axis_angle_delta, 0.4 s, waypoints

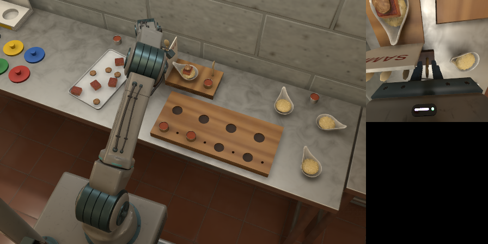R 673 125 67, 1 0 -100, -100 6 -1, 24. Base. Camera -218 -333 1279, 50 19 -85, 33 -94 -1

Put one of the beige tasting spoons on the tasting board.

position: 0.0 0.0 -0.1; gripper: 0.0
